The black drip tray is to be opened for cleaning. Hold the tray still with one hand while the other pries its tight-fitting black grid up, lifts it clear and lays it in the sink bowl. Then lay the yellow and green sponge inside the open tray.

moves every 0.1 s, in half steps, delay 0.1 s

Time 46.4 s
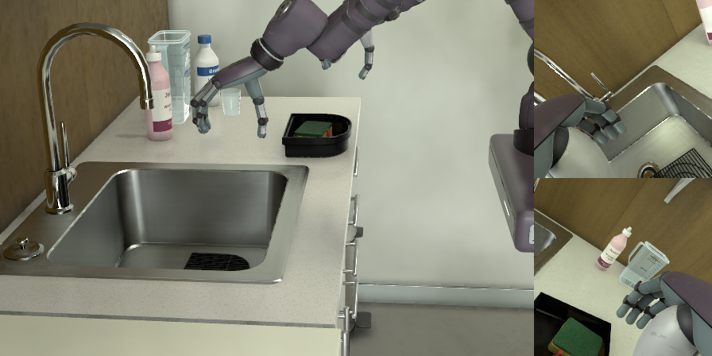C521 R541612724479597508409477533068t515500639i521584641m504584640r487584636l473587621e656520725 L482620646490599502598510483091t515512640i521405641m504405641r488404636l473402621e590526606

hold
hold
hold
hold
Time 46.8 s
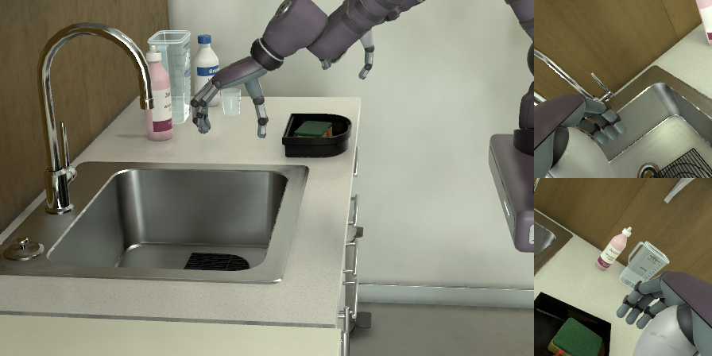C521 R541612724479597508409477533068t515500639i521584641m504584640r487584636l473587621e656520725 L482620646490599502598510483091t515512640i521405641m504405641r488404636l473402621e590526606

hold
hold
hold
hold
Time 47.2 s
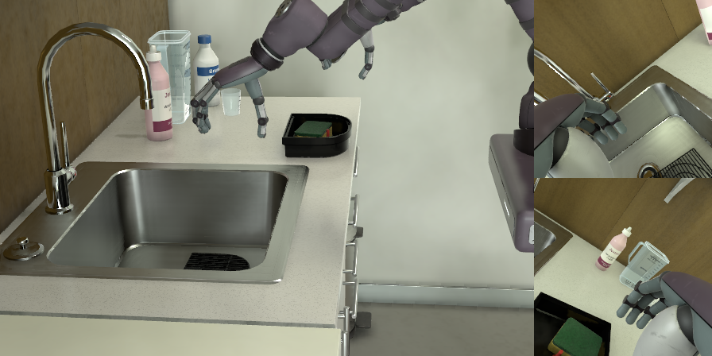C521 R541612724479597508409477533068t515500639i521584641m504584640r487584636l473587621e656520725 L482620646490599502598510483091t515512640i521405641m504405641r488404636l473402621e590526606

done
